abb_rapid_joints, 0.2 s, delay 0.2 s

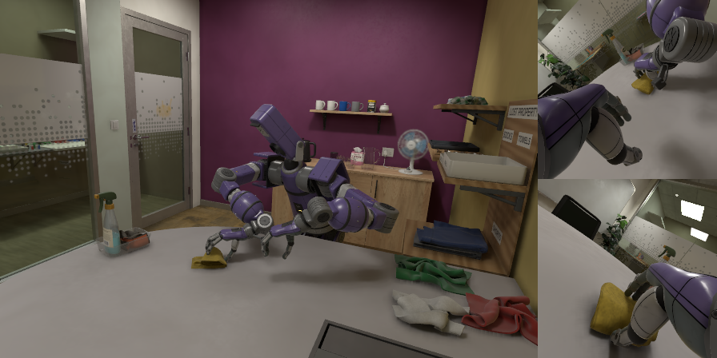R joints 127 -2 -116 94 41 -112 134, 570 6 35, 41 -29 -87, 70 -51 50, 61, tips 15 11 125, 21 87 126, 4 88 125, -13 87 122. L joints 86 72 -41 107 105 -61 -32, 517 253 114, 10 -15 -98, -54 83 -18, 47, tips 15 -16 125, 21 -78 126, 4 -78 126, -12 -79 121. Torso joints 267. Base. Camera 1330 910 617, -74 -64 -22, -66 75 4
T_ROB_R: MoveAbsJ [127.4,-2.0,-116.2,93.5,41.5,-111.9,133.6], vmax, fine, tool0;
T_ROB_R: g_MoveTo 61.3;
T_ROB_R: Set_thumb [15.4,11.1,124.8];
T_ROB_R: Set_index [21.1,86.7,125.9];
T_ROB_R: Set_middle [3.7,88.1,125.1];
T_ROB_R: Set_ring [-12.7,87.4,121.7];
T_ROB_L: MoveAbsJ [85.7,72.4,-41.0,106.7,105.4,-61.3,-32.2], vmax, fine, tool0;
T_ROB_L: g_MoveTo 46.8;
T_ROB_L: Set_thumb [15.2,-16.1,124.6];
T_ROB_L: Set_index [20.9,-78.0,125.7];
T_ROB_L: Set_middle [4.0,-77.7,125.5];
T_ROB_L: Set_ring [-12.3,-78.7,121.3];
Set_torso [267.2];
Set_base [0.0,0.0,0.0];

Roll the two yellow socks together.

T_ROB_R: MoveAbsJ [126.1,-1.2,-115.6,93.2,39.5,-112.1,132.3], vmax, fine, tool0;
T_ROB_R: g_MoveTo 8.3;
T_ROB_R: Set_thumb [17.0,41.0,119.1];
T_ROB_R: Set_index [20.4,65.1,123.1];
T_ROB_R: Set_middle [3.7,70.5,123.2];
T_ROB_R: Set_ring [-12.7,77.0,121.7];
T_ROB_L: g_MoveTo 46.3;
T_ROB_L: Set_thumb [15.4,-16.1,124.7];
T_ROB_L: Set_index [20.9,-77.4,125.2];
T_ROB_L: Set_middle [4.0,-77.6,125.0];
T_ROB_L: Set_ring [-12.3,-78.9,121.3];
